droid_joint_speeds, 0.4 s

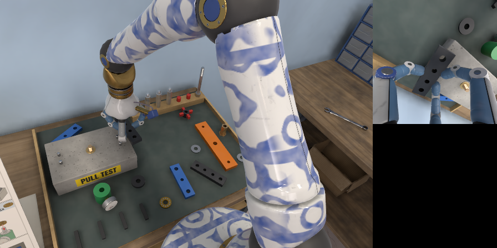R joints -1 35 14 100 -11 46 -77, 527 97 880, 0 0 -100, -14 99 0, 30, tips 0 -30 133, 17 12 131, -16 12 131. Torso joints 517. Base. Camera 42 229 1453, 56 -40 -73, -47 -88 11

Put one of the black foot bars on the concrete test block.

[-0.18, 0.03, -0.06, -0.01, 0.03, -0.04, 0.38, 0.89, 0.000, 0.000, 0.000, 0.000, 0.000, 0.000, -0.003, -0.001, 0.001, 0.000, 0.000, 0.000, 0.000]
